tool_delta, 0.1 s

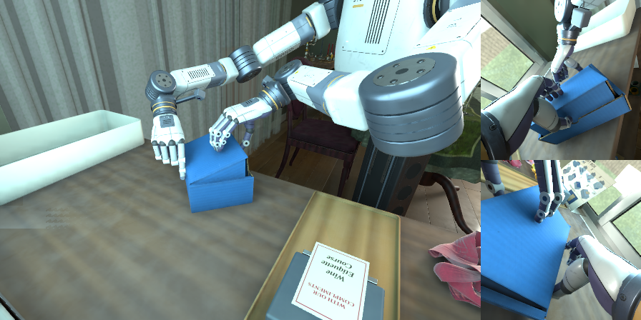R -151 320 558, 9 99 -11, 29 -13 -95, 71, tips 17 -12 123, 15 105 124, 6 44 74, -10 40 66, -21 39 59. L -22 262 572, -26 96 -9, 92 27 28, 53, tips 16 -15 124, 21 -82 125, 3 -83 125, -13 -82 122, -28 -84 109. Camera 1099, 1 47 88, 100 -2 0

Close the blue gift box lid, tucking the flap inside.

R500500500500500500502t500498499i500502499m500500500r500500500l500500500 L500506500482500500501t499502500i500500500m500501500r500500500l500500500
